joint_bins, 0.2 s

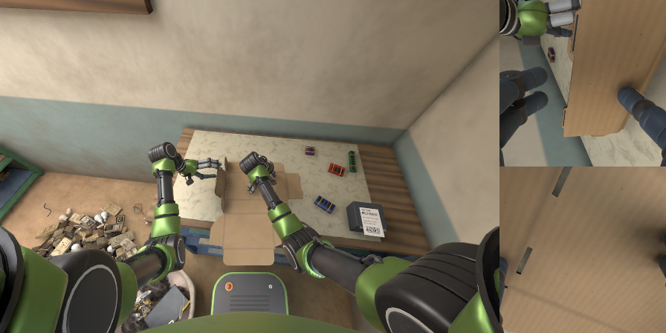R joints -26 17 77 -39 -87 -100, 565 -64 885, 0 1 -100, -58 81 0, 126, tips 0 -75 146, 12 74 146, -12 74 147. L joints 12 13 90 24 -103 -87, 563 153 994, 15 -88 -44, -7 44 -90, 59, tips 0 39 146, 12 -37 146, -12 -37 146. Torso joints 725. Base. Head 0 56. Camera 101 1 1719, 56 0 -83, 0 -100 0

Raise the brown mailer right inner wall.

128 128 128 128 128 128 238 128 128 128 128 128 128 128 128 128 141 132 122 127 125 116 117 128 128 128 128 128 128 128 128 128 128 128 128 128 128 128
